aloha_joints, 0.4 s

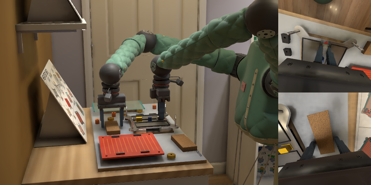R joints 107 7 -106 80 -71 80 -23, 811 172 30, 0 0 -100, 100 3 0, 66. L joints -42 138 46 126 114 -65 67, 610 185 58, 0 0 -100, -2 100 0, 13. Torso joints 485. Base. Camera 899 1602 501, -14 -96 -23, -99 14 -1
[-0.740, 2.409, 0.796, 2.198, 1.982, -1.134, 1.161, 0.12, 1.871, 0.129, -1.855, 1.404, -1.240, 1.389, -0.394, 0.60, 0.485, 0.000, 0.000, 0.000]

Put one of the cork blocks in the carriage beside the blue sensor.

[-0.740, 2.405, 0.795, 2.198, 1.983, -1.133, 1.157, 0.48, 1.870, 0.128, -1.856, 1.401, -1.240, 1.390, -0.395, 0.24, 0.485, 0.000, 0.000, 0.000]
